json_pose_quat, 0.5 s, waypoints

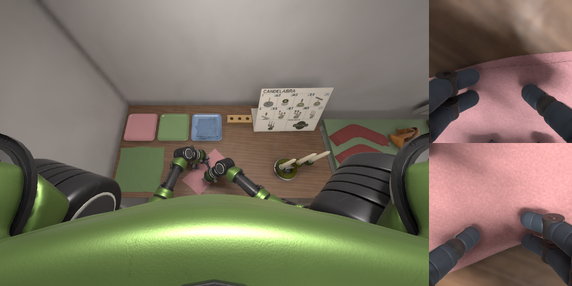R 250 17 28, 13 2 -99, 49 -87 4, 38, tips 0 -28 145, 12 27 147, -12 27 146. L 321 86 27, -13 -2 -99, 48 -87 -4, 39, tips 0 29 146, 12 -27 146, -12 -27 146. Base. Head 0 69. Camera 87 0 997, 36 0 -93, 0 -100 0
{"right": {"position": [0.250, 0.017, 0.028], "rotation": [0.005, 0.965, 0.253, 0.066], "gripper": 0.038, "thumb": [0.000, -0.028, 0.145], "index": [0.012, 0.027, 0.147], "middle": [-0.012, 0.027, 0.146]}, "left": {"position": [0.321, 0.086, 0.027], "rotation": [0.006, -0.966, -0.250, 0.066], "gripper": 0.039, "thumb": [0.000, 0.029, 0.146], "index": [0.012, -0.027, 0.146], "middle": [-0.012, -0.027, 0.146]}, "base": [0.000, 0.000, 0.000], "head": [-0.002, 1.199]}

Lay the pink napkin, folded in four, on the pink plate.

{"right": {"position": [0.248, 0.014, 0.017], "index": [0.012, 0.027, 0.146]}, "left": {"position": [0.318, 0.084, 0.017], "index": [0.012, -0.028, 0.146]}}
